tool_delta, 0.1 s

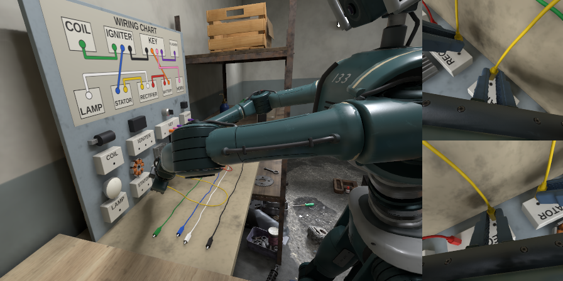R -197 404 801, -60 80 -3, -30 -27 -91, 13. L -225 403 707, -41 68 62, -24 57 -79, 13. Base. Camera 471, -2 32 95, 100 6 0

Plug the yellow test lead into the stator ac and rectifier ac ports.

R492497502500500500487 L492504502500500500487 B500500500
